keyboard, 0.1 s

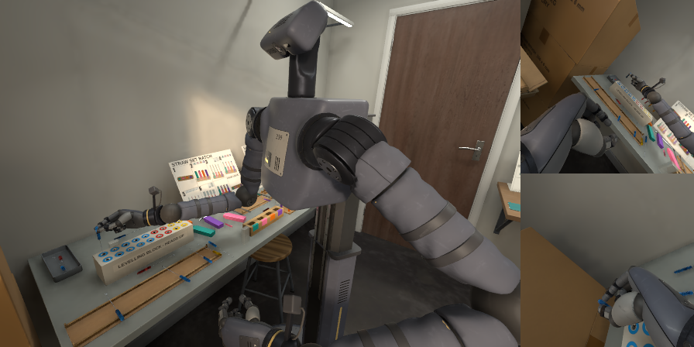R -523 429 687, -64 15 -75, -76 1 65, 0, tips 15 37 124, 16 58 125, 7 44 72, -10 40 64, -22 40 57. L -51 452 424, -18 24 95, 98 -5 20, 6, tips 15 -32 125, 15 -62 125, 7 -44 74, -10 -40 66, -21 -39 59. Base. Camera 603, 0 32 95, 100 -1 0

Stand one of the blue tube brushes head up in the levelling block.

R> f8
